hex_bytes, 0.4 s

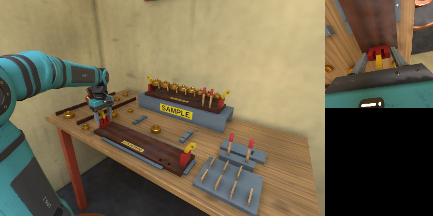R -295 421 784, 0 100 0, -57 0 -83, 66. Base. Camera 479, 1 41 91, 100 -1 0

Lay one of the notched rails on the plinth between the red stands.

7B97E45598037FE84566F800800800
